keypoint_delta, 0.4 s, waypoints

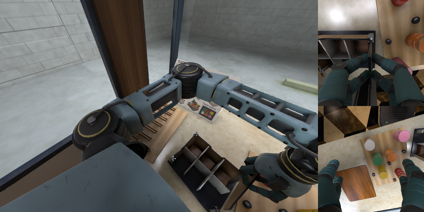R 425 234 -184, 0 100 0, -57 0 82, 112, tips 19 -66 131, 19 66 131, -19 66 131, -19 -66 131. L 278 380 67, 0 100 1, 61 1 -79, 0, tips 19 6 131, 19 -8 131, -19 -7 131, -19 6 131. Base. Head 55 45. Camera 568, 0 71 71, 100 0 0

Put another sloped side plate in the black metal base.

R500500500 L504527501500501501498501500t500482490i500530480m500530479r500473482 B500500500
